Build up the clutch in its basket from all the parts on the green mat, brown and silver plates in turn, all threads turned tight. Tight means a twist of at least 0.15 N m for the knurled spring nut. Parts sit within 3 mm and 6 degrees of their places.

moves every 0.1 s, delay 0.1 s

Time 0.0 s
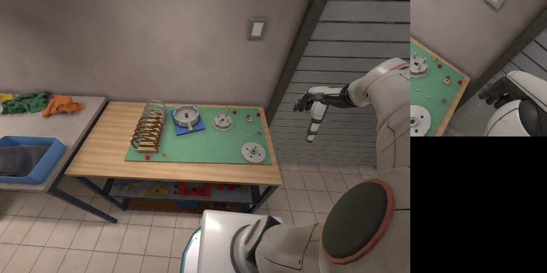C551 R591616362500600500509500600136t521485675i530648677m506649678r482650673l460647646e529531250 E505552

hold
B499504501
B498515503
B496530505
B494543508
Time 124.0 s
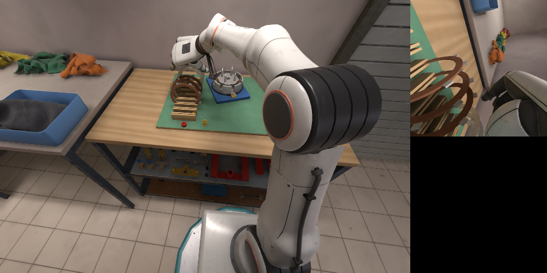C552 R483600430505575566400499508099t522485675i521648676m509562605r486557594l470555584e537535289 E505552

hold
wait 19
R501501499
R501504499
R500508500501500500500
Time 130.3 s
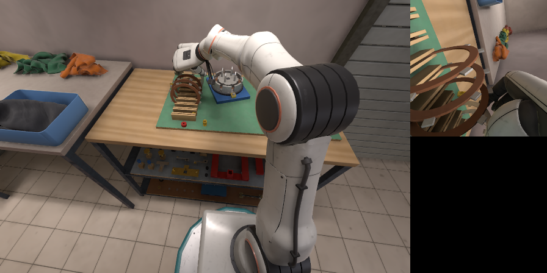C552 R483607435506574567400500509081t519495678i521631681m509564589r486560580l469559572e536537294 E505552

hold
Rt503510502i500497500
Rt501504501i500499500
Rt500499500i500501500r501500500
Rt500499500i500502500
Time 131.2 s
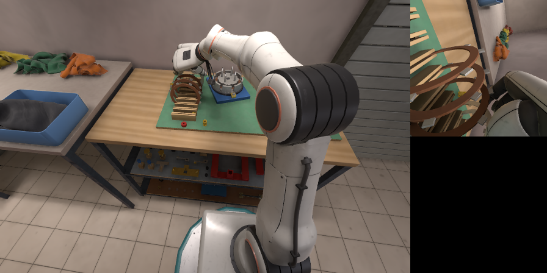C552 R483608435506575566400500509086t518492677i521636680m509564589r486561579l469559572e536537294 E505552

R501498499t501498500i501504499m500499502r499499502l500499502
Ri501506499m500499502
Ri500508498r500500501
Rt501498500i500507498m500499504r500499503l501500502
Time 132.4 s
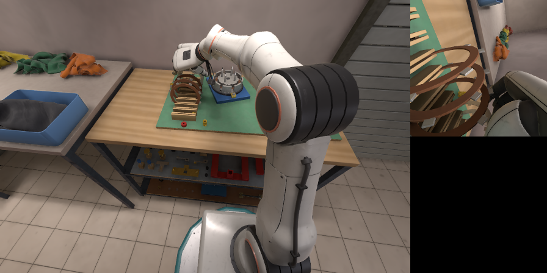C552 R483608435506575566400500509098t521485675i521646677m509562605r487555591l470556581e536537294 E505552

hold
Rr500501502l500500502
Rr500501501
hold
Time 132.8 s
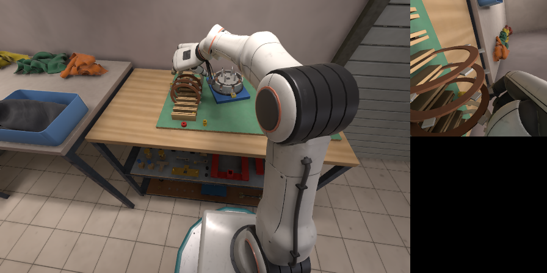C552 R483608435506575566400500509099t522485675i521648676m509562605r486556593l469556584e536537294 E505552

hold
hold
hold
hold
hold
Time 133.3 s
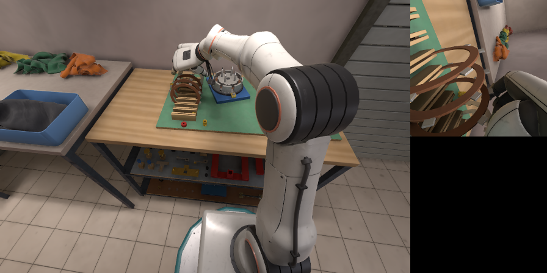C552 R483608435506575566400500509099t522485675i521648676m509562605r486557594l469556584e536537294 E505552

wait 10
R501500498499500500500
R501503498498500500500
R501505498496500501500
R501506497495500501500
R501506498496500501500
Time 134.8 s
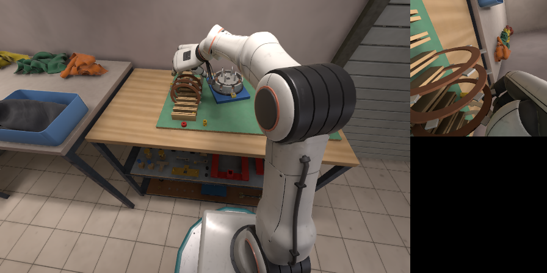C552 R483610434506577564400500509099t522485675i521648676m509562605r486557594l469556584e536538295 E505552

R500506500
R500504501499500500500
R501502500
hold
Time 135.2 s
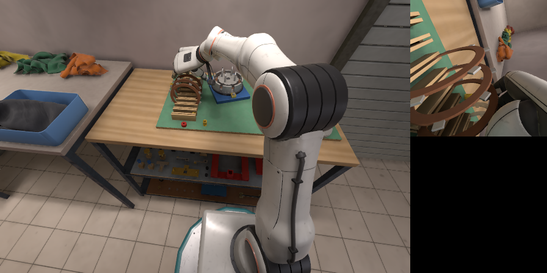C552 R483613434505579561400500509099t522485675i521648676m509562605r486557594l469556584e535539297 E505552

Rt500499500
hold
hold
hold
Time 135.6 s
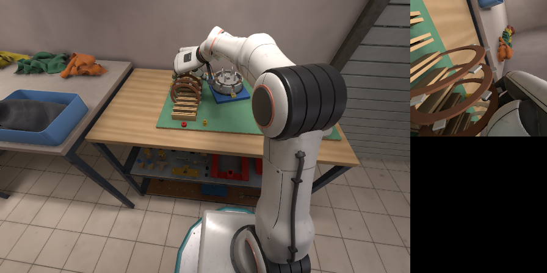C552 R483613434505580560400500509100t521484675i521648676m509562605r486557594l469556584e535539297 E505552

hold
hold
hold
Rt500501500
hold
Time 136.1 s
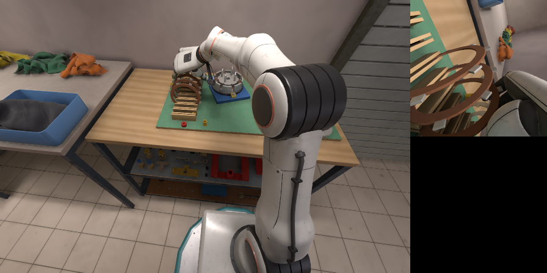C552 R483613434505579560400500509100t521484675i521648676m509562605r486557594l469556584e535539297 E505552

hold
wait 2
Rt500505502i500492503
Rt500510503i500487504m500500498r500501498l501500499
Rm500500496r500501496l501500497
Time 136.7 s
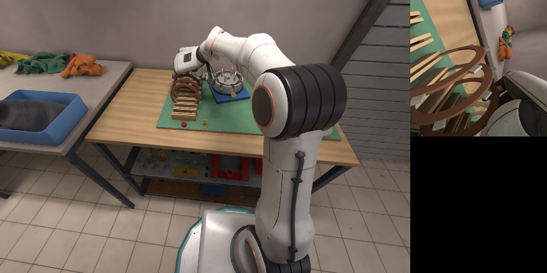C552 R483613434505580560400500509094t522487676i521644678m509562605r486557594l469556584e535539297 E505552

Rt500507502i500494501m500500495r500500496l501500496
Rt500508502i500494501m500500495r500500496l500500496
Rt500509502i500493501m500500496r500501496l500501497
Rt500509502i500492502m500500496l500501497
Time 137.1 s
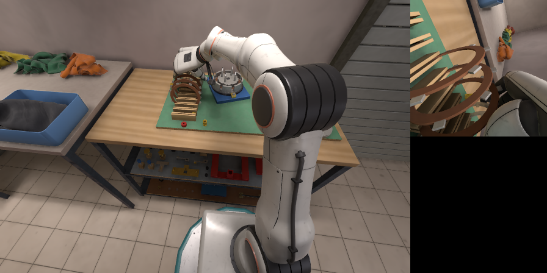C552 R483613434505580560400500509090t522490677i521641678m509562599r486557588l470556580e535539297 E505552

Rt500510502i500489502m500500496r500501497l500501497
Rt500511502i500488502m500501496r500501497l500501497
Rt500513502i500487502m500501497r499501497
R501497499t500514503i500487503m500501497r499501497l500501498
